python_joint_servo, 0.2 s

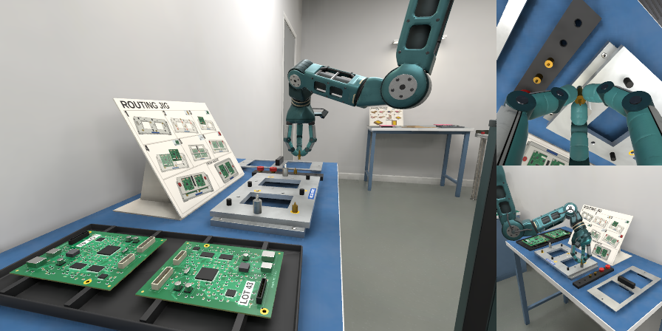R joints 14 1 108 -34 -87 -124, 394 -141 101, 1 -1 -100, -27 96 -1, 8, tips 0 -11 151, 11 7 151, -10 6 152. Torso joints 833. Base. Camera 188 687 232, 42 -88 -21, -90 -43 -2
arm.servo_j([0.237, 0.026, 1.883, -0.601, -1.524, -2.169])
arm.gripper.move(0.008)
arm.move_thumb(0.000, -0.011, 0.151)
arm.move_index(0.011, 0.007, 0.151)
arm.move_middle(-0.010, 0.006, 0.152)
torso.move(0.833)
base.move(0.000, 0.000, 0.000)

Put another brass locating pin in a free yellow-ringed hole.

arm.servo_j([0.054, 0.019, 1.904, -0.603, -1.553, -2.167])
arm.gripper.move(0.000)
arm.move_thumb(0.000, -0.006, 0.148)
arm.move_index(0.003, 0.002, 0.147)
arm.move_middle(-0.003, 0.002, 0.148)
